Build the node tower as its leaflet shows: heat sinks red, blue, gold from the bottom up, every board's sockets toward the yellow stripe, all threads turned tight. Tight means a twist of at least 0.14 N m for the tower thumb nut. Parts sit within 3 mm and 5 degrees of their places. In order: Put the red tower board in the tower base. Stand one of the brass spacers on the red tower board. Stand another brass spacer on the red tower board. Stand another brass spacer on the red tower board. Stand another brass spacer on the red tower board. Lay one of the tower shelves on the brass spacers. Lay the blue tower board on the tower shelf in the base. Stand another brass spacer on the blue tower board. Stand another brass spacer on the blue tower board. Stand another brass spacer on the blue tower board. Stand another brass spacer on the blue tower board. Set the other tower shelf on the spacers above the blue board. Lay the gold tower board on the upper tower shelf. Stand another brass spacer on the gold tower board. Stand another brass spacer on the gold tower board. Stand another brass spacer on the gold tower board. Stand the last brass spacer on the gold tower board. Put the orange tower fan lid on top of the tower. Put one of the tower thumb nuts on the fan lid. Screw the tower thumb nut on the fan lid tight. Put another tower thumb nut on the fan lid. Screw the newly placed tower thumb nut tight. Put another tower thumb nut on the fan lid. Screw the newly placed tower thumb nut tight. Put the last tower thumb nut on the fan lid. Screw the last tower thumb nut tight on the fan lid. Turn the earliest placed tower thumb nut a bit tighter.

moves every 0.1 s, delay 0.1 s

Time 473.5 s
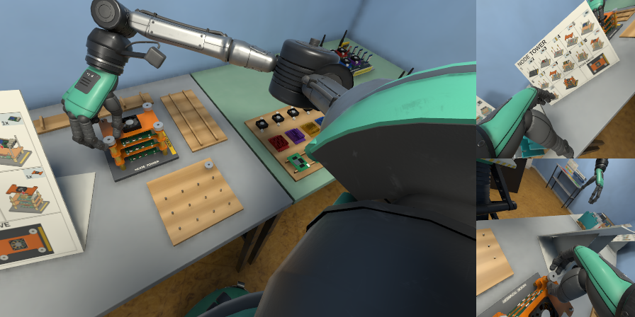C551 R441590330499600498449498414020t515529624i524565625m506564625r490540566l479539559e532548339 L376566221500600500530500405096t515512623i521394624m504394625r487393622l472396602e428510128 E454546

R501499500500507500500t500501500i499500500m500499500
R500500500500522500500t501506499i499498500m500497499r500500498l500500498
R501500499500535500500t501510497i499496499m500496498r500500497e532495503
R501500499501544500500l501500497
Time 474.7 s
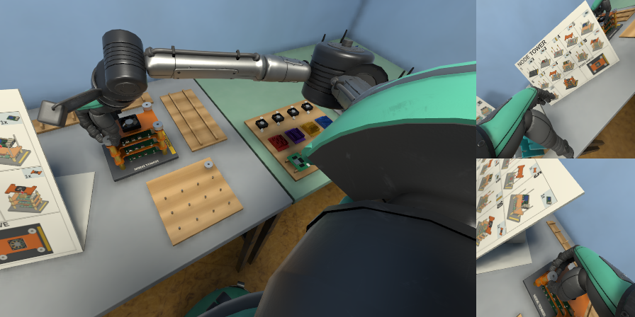C551 R441590330499600500417499556015t514532624i524562625m506561625r491541558l479540552e546548339 L376566221500600500530500404096t515512623i521394624m504394625r487393622l472396602e428510128 E454546

R498500499501549500500i499499499r499502499l500501500e455508496
R499500500501544499500
R499499500501534499500t503507498i500499500m500497499
R500500500500519499500t503509498i500498500m500496499
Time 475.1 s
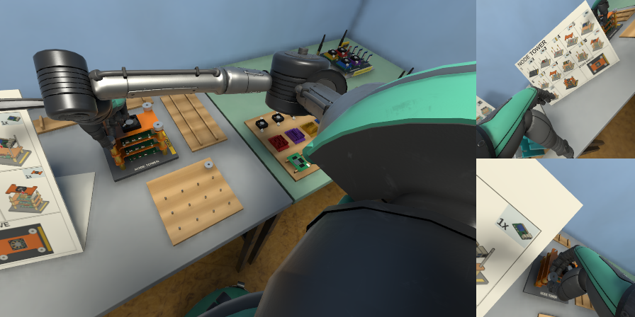C551 R440590330499600501470498595015t514532624i523562624m506562625r490542557l479541552e530552338 L376566221500600500530500405096t515512623i521394624m504394625r487393622l472396602e428510128 E454546

R500500500t503510497i500497499l500501499
Ri499496499m500495498r500501499
hold
R500499500500494499500t501505499i500498500m500497499
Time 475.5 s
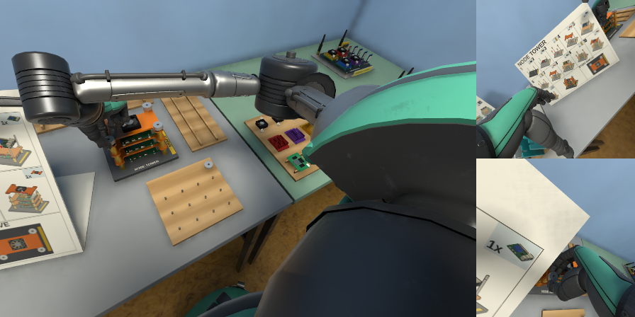C551 R440590330499600502480498598014t515532624i523561625m506561625r490543557l478542551e525553336 L376566221500600500530500404096t515512623i521394624m504394625r487393622l472396602e428510128 E454546

R500498500500480499500t500501500i500499500m500499500r500499500
R500497500500466499500t500499500i500501500m500501500l500500501e531489508
R500496501500457500500t500499500i500502500m500502500
R501496501500452500500t500498500i500503500m500503500
